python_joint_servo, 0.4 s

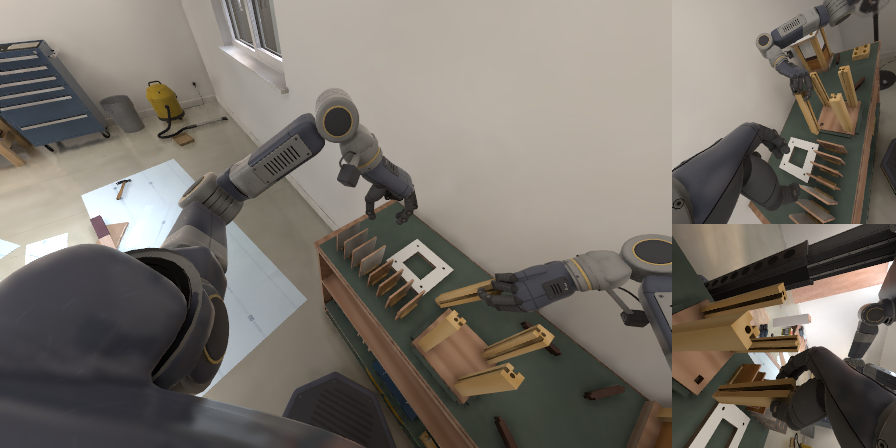R joints 57 62 -71 79 110 -103 -137, 448 -202 263, 30 51 -80, -86 51 0, 24, tips 15 26 124, 24 66 125, 6 66 125, -10 38 59, -22 41 51. L joints 37 76 -59 100 88 -86 -13, 453 68 388, 0 1 -100, -33 94 0, 44, tips 15 -17 124, 23 -76 126, 6 -76 125, -10 -40 66, -21 -39 59. Torso joints 676. Base. Camera 105 31 753, 59 27 -76, 41 -91 0
right.servo_j([0.999, 1.087, -1.239, 1.376, 1.918, -1.791, -2.390])
right.gripper.move(0.024)
right.move_thumb(0.015, 0.026, 0.124)
right.move_index(0.024, 0.066, 0.125)
right.move_middle(0.006, 0.066, 0.125)
right.move_ring(-0.010, 0.038, 0.059)
right.move_little(-0.022, 0.041, 0.051)
left.servo_j([0.651, 1.327, -1.031, 1.739, 1.544, -1.507, -0.231])
left.gripper.move(0.044)
left.move_thumb(0.015, -0.017, 0.124)
left.move_index(0.023, -0.076, 0.126)
left.move_middle(0.006, -0.076, 0.125)
left.move_ring(-0.010, -0.040, 0.066)
left.move_little(-0.021, -0.039, 0.059)
torso.move(0.676)
base.move(0.000, 0.000, 0.000)

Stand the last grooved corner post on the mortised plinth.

right.servo_j([0.942, 1.140, -1.256, 1.361, 1.902, -1.815, -2.307])
right.gripper.move(0.010)
right.move_thumb(0.018, 0.051, 0.116)
right.move_index(0.022, 0.053, 0.121)
right.move_middle(0.006, 0.054, 0.121)
right.move_little(-0.021, 0.041, 0.052)
left.move_thumb(0.014, -0.017, 0.124)
left.move_ring(-0.010, -0.040, 0.065)
left.move_little(-0.021, -0.039, 0.058)
